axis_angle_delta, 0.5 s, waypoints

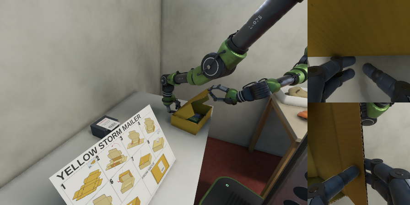R 383 -16 235, 99 16 3, -3 0 100, 0, tips 0 -8 144, 12 8 146, -12 7 147. L 562 65 59, -15 -54 -83, 8 83 -55, 10, tips 0 14 146, 12 -13 147, -12 -13 146. Base. Camera 43 762 582, 64 -60 -48, -68 -73 0

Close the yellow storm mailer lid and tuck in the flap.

right position: 0.0 0.0 -3.5; rotation: 0.17 -0.99 0.02 19.4; thumb: 0.0 1.9 -1.0; index: 0.0 -1.9 -0.9; middle: 0.0 -2.0 -1.0
left position: -0.1 0.0 0.0; rotation: 0.70 -0.71 0.13 0.4; gripper: 1.0; thumb: 0.0 0.0 0.0; index: 0.0 0.0 0.0; middle: 0.0 0.0 0.0
base: 0.0 0.0 0.0
